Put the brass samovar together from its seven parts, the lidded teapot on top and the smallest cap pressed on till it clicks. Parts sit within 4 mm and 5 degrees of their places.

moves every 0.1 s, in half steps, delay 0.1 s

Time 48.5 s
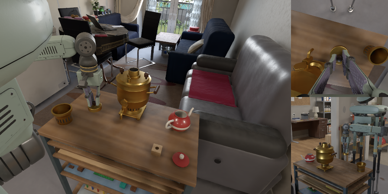C535 R448604391500600500400500508016e366554358

R547412547500498500500
R551416549
R554422549500498500500
R559424552
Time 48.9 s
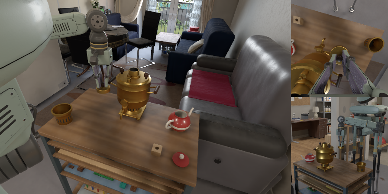C535 R458587400500600500400500508016e379545366

R563430554
R566436557
R571448558503498500500
R576460559
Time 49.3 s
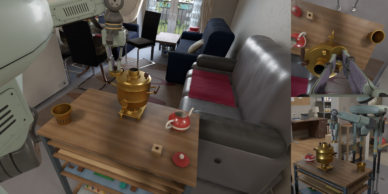C535 R471572412500600499400500507016e397538373

R573486553
R565510547502498499500
R544530531
R521536516
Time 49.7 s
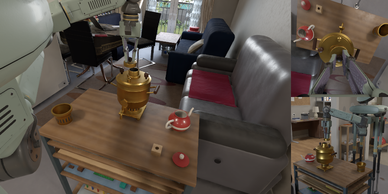C535 R485570422500600499400500506016e413538378

R505524506
hold
R500502500
hold
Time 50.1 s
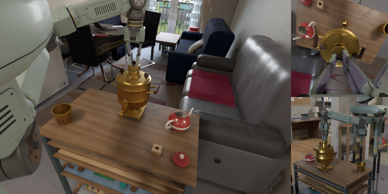C535 R487574423500600500400500506016e412539379

hold
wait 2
R500504500
R500508500
R500510500
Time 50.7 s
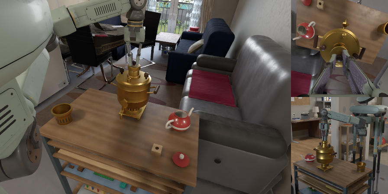C535 R487575423500600500400500506016e412540379

R500510500
R500510500
R500510500
R500510500
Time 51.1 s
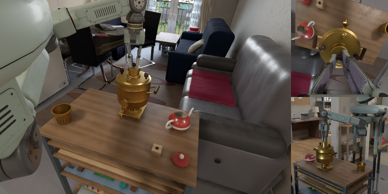C535 R487577423500600500400500506016e412541379

R500510500
R500510500
R500508500
hold
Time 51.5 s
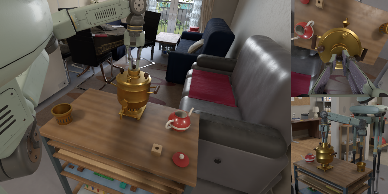C535 R487579423500600500400500506016e411542379

hold
R500502500500500500514
hold
hold
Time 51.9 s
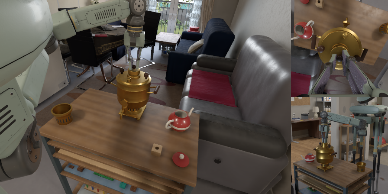C535 R487579423500600500400500506019e411542379

hold
hold
hold
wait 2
R500476500
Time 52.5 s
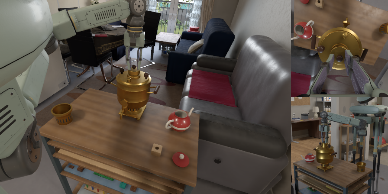C535 R487579423500600500400500506030e411542379

R497454500
R483446496
R464458491498500501540
R435482484498500501540
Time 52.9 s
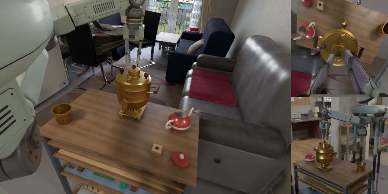C535 R483570422500600500400500505031e410538377

R415504477500502500540
R400522474500502500540
R400532474500502500540
R400542474498500501540
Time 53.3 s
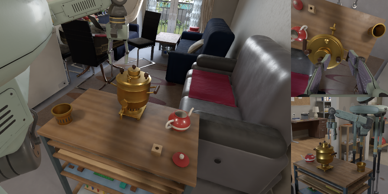C535 R465573417500600501400500507061e391540372

R403546474498500501540e410524458
R404550476498502501540e415528454
R407552476e421530452
R410554476e425532448
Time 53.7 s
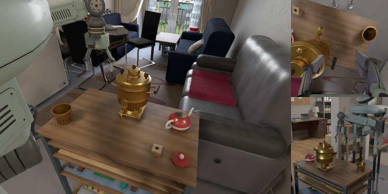C535 R445584412500600501400500507096e373546362

R411554478e432510437
R411556478e434510433
R411558478500502500500e439522436
R414564478e442540439
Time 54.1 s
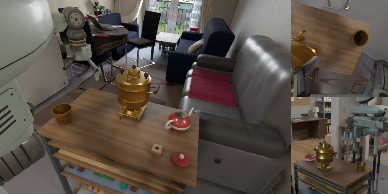C535 R427595408500600501400500508110e359550349

R415568477e449544441
R422566479498500501500e455540443
R422572479
R431576482
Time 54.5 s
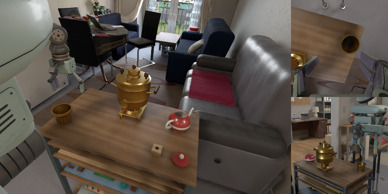C535 R410609403500600500400500509110e349559337

R440578485500502500500
R461564491
R481546495
R493524498
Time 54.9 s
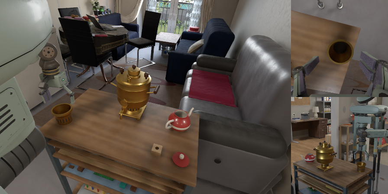C535 R401623401500600500400500510110e345567330

hold
hold
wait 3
R501500502
hold
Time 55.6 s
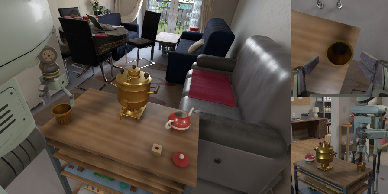C535 R401624401500600500400500510110e345567330

hold
hold
R500522497
R500542497
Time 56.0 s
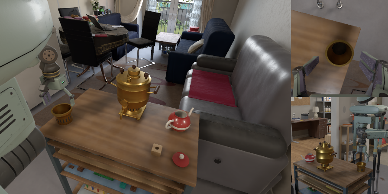C535 R401625401500600500400500510110e345568330

R500550497
R500542500
R500524500
hold
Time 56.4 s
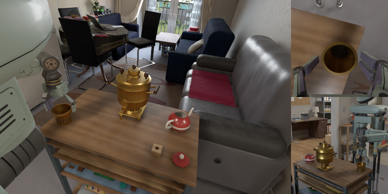C535 R401634401500600500400500510110e345572330

hold
R500500500500500500472
hold
hold
hold
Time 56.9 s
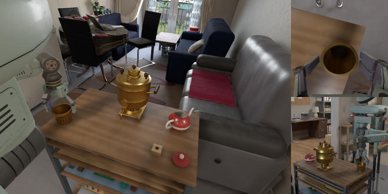C535 R401634401500600500400500510102e345572330

hold
hold
hold
hold
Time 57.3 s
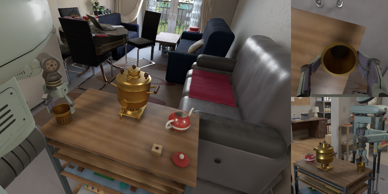C535 R401634401500600500400500510093e345572330

R505474503
R512448505
R529422513
R544412518
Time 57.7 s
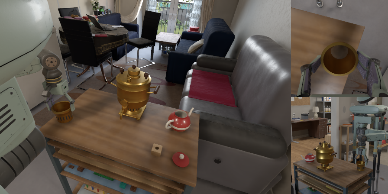C535 R403627401500600500400500510093e346567332

R558408522
R563408523
R569412523
R569418523
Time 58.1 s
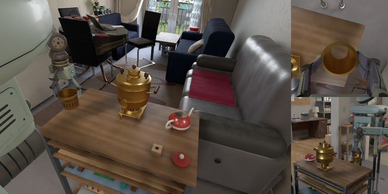C535 R414608406500600500400500510093e353556343

R575418524
R577420524
R580422524500498500500
R580424524
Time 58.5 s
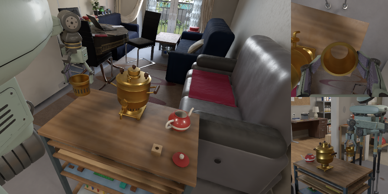C535 R430591411500600500400500509093e365546355

R579428523
R582428523
R583430522502498499500
R586430522
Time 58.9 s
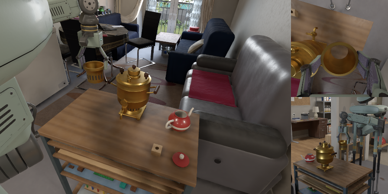C535 R447576416500600499400500508093e380538364

R588432521
R590438521500498500500
R595442520
R596450519
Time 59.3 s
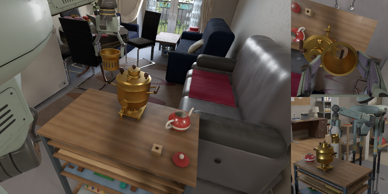C535 R468561420500600499400500507093e400531371

R595464514503498500500
R588486512
R562516508
R535542505
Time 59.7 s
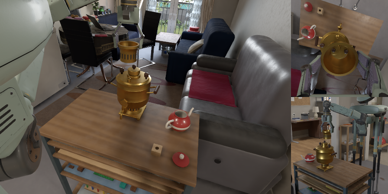C535 R484557423499600500400499506093e417529375

R514556501
R503556500
R498552501
R500544500
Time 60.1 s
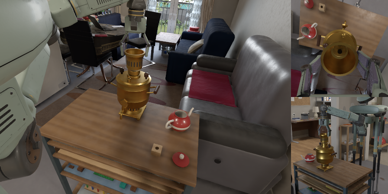C535 R487568423499600500400499506093e415534377

R499526498
hold
hold
hold
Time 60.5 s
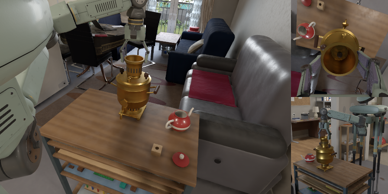C535 R487572423500600500400500506093e413536377

hold
R500502500
R500506500
R498508501
R498508501
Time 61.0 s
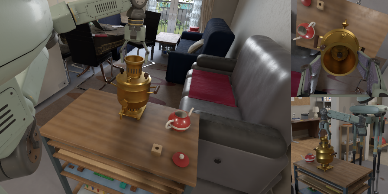C535 R487574423499600500400499506093e413536378

R499508498e496498498
R499508498e496498498
R500508500e499498498
R500508500e497504500
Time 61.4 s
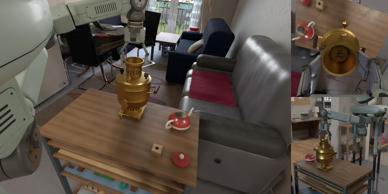C535 R487575423500600500400500506093e412536377

R500508500e498504501
R500506500
R500504500
R500502500
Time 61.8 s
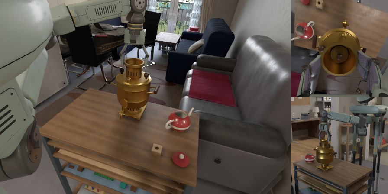C535 R487577423499600500400499506093e412537378

hold
hold
R500500500500500500513
hold
hold
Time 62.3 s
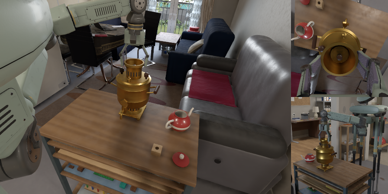C535 R487577423500600500400500506098e412537378

hold
hold
hold
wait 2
R502474499500496500500
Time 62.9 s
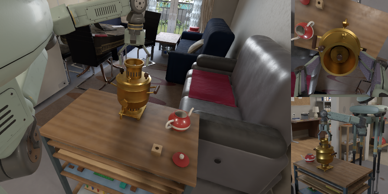C535 R487577423500600500400500506106e412537378

R503446495500492500460
R515432477500484500460
R529438457500478500460
R547466435500472500460
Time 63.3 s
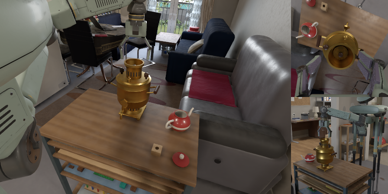C535 R490565418500600500400500495095e416531375

R557500419500468500460e516490497
R563528411500466500460e515510508
R562544415500466500460
R559558417499466498468e520524515
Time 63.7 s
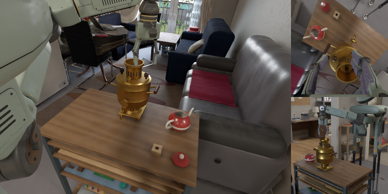C535 R502569401499600501404500472059e419531376

R557564419499466498500e524534519
R555568423499468498500e530530517
R552568425497468500500e533520512
R554574424499466498500e539538519
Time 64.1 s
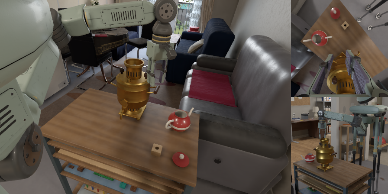C535 R514583385500600500414500450036e425536379

R552574428500466500500e544540518
R551580426499466498500
R549580431499466498500
R547580432499466498500
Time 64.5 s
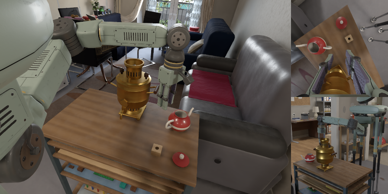C535 R524599369500600500428500430036e435542381

R547582435500466500500
R547586435500466500500
R546586436500466500500
R544584440499466498500
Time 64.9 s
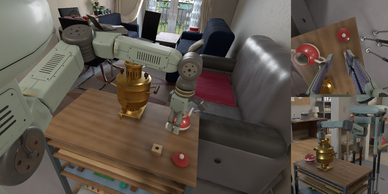C535 R534616356499600500447500415036e448547381

R540582445500468497500
R532568460500474497500
R522548474500482500500
R510524487
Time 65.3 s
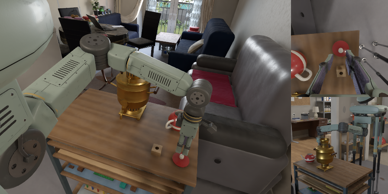C535 R541631347499600500464500407036e458552379

hold
R498500501
hold
R501504502
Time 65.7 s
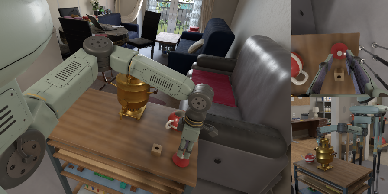C535 R541632347500600500465500406036e459553379

R498520501
R498540501
R498548501
R500540500
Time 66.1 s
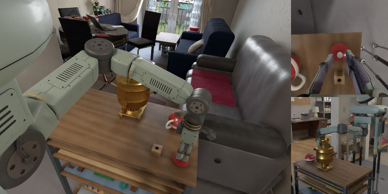C535 R541638347500600500465500406036e460556380

R500524500
hold
hold
R500500500500500497472
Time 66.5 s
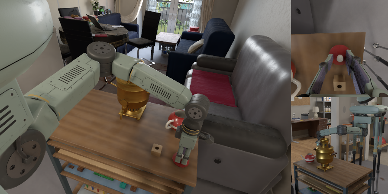C535 R541641347500600500465500406036e460558380

hold
R498500501500500500500
hold
hold
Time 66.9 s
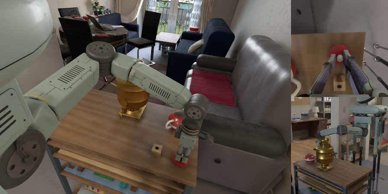C535 R541642347500600500465500406016e460558380

hold
hold
hold
R500474503500498500500
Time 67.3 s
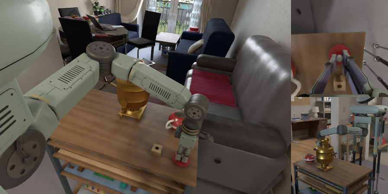C535 R541642347500600500465500406016e460558380

R502448512500496500500
R505428535500494500500
R507424559500492500500
R511430579500490500500
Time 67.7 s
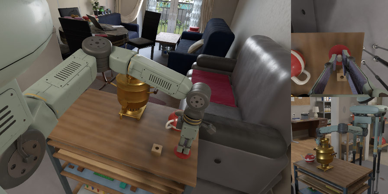C535 R542628354500600500469500405016e456552380

R512440589500490500500
R514452598500490500500
R514462601500490500500
R514470608501490502500
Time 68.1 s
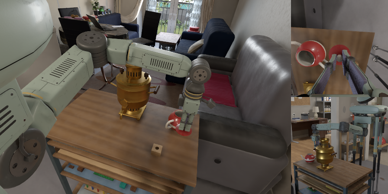C535 R544618373500600499476499403016e454550380

R514478608503492500500
R514490598502492499500
R512502583502492499500
R508516556
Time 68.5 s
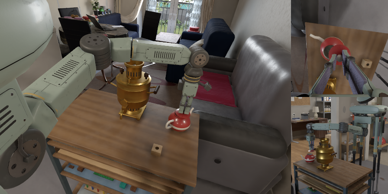C535 R547615394500600499482499402016e458552380

R505524527503498500500
R502518509
hold
R500500500
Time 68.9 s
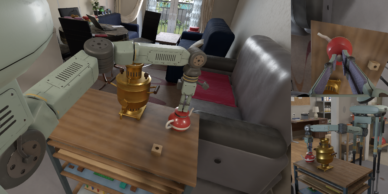C535 R548618398500600500483500402016e459554380

hold
hold
R499504498
R497506500
R497508500
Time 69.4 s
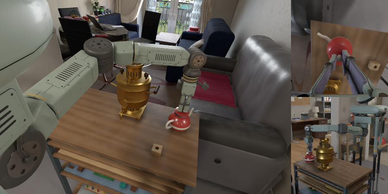C535 R548619397500600500483500402016e459555380

R500508500
R500510500
R500510500
R500510500
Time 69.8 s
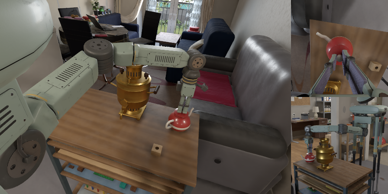C535 R547621398500600500483500402016e459555380

R500508500
hold
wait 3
R499502498
hold
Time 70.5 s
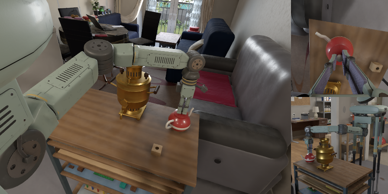C535 R547622398500600500483500402016e459556380

hold
hold
R500504500500500500540
R500504500500500500540
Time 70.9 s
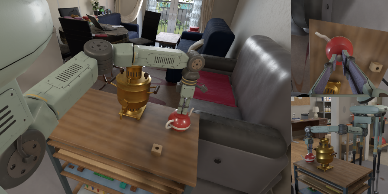C535 R547622397500600500483500402017e458556380

R500502500500500500540
R500500500500500500540
R500500500500500500540
R500500500500500500540
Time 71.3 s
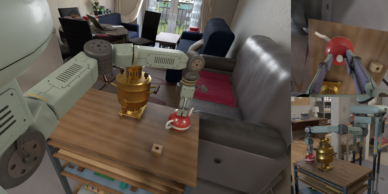C535 R547623397500600500483500401047e458556380

R500500500500500500540
R500498500500500500540
R500500500500500500540
R500500500500500500540
